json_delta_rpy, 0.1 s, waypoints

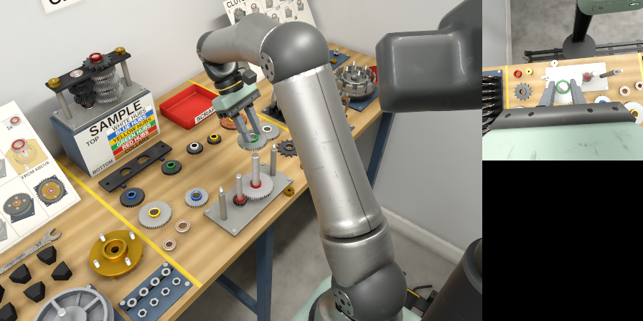R 459 -200 182, -50 0 -87, 0 100 -1, 29. Base. Camera -32 361 816, 49 -52 -70, -75 -66 -3

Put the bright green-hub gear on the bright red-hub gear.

{"arm": {"position": {"x": -23.7, "y": 19.1, "z": 0.0}, "rotation": {"roll": 0.4, "pitch": 0.2, "yaw": 0.3}, "grip": 0.17}, "base": {"forward": 0.0, "left": 0.3, "turn_left": 0.0}}
